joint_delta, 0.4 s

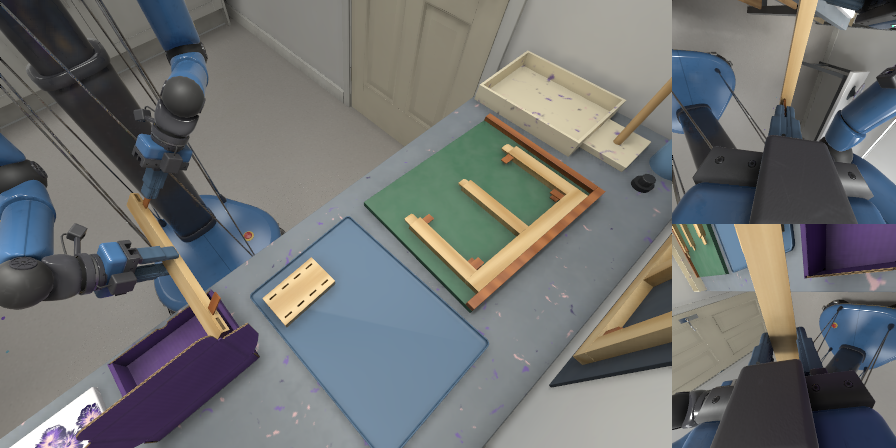R joints 4 3 106 48 -106 12, 446 -80 149, 0 71 -70, 0 -70 -71, 36. L joints -22 -18 133 41 -94 32, 292 -25 182, 0 -70 -71, 0 -71 70, 2. Torso joints 734. Base. Camera 903 15 776, -40 30 -86, 65 76 -4

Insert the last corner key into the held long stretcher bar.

R502499498504500518490 L489500490495514501498 B500500500
